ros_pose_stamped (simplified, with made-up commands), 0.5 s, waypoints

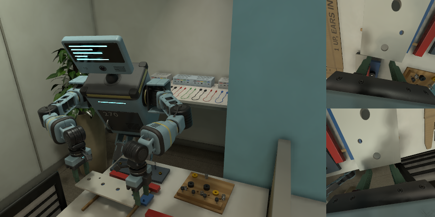R 575 25 856, -1 -3 -100, 98 -21 0, 50. L 642 337 857, 0 3 -100, -98 21 1, 50. Base. Camera 1349 655 1547, -88 -27 -38, -27 96 -5
right_pose: {position: {x: 0.5749, y: 0.0246, z: 0.8561}, orientation: {x: 0.778, y: 0.628, z: -0.011, w: 0.009}}
right_gripper: {position: 0.0499}
left_pose: {position: {x: 0.6419, y: 0.3370, z: 0.8568}, orientation: {x: -0.630, y: 0.777, z: 0.012, w: 0.011}}
left_gripper: {position: 0.0503}
base: {forward: 0.0000, left: 0.0000, turn_left: 0.000}

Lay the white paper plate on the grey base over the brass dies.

right_pose: {position: {x: 0.4854, y: 0.0431, z: 0.8439}, orientation: {x: 0.767, y: 0.642, z: 0.001, w: -0.001}}
right_gripper: {position: 0.0497}
left_pose: {position: {x: 0.5418, y: 0.3351, z: 0.8428}, orientation: {x: -0.638, y: 0.770, z: 0.005, w: 0.000}}
base: {forward: -0.0001, left: 0.0001, turn_left: 0.000}
